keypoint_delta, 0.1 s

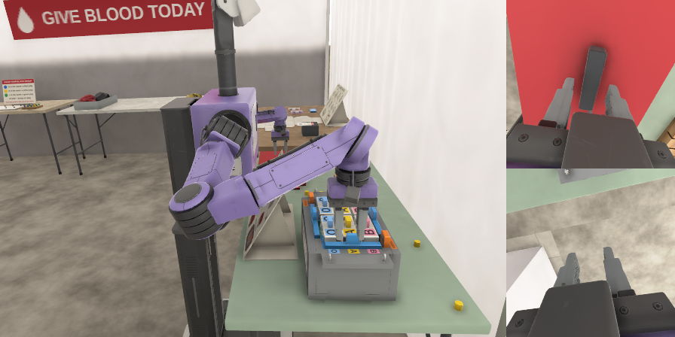R 189 407 646, 0 100 0, 100 0 -8, 36. L 121 597 1785, 0 100 0, 100 0 -6, 46. Base. Camera 724, -2 36 93, 100 5 0

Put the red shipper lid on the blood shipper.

R500500501501499500501499499 L502528500500500501500500502 B500500500
